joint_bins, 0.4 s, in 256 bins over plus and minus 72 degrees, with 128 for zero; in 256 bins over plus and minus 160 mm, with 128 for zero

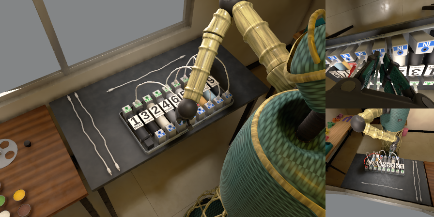R joints 101 35 45 136 -124 -77 157, 503 -173 140, 25 -28 -92, 75 66 0, 13. Torso joints 824. Base. Camera 138 497 1295, 34 -47 -82, -80 -61 2

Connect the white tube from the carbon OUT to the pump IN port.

128 128 128 128 128 128 128 1 127 128 128 128
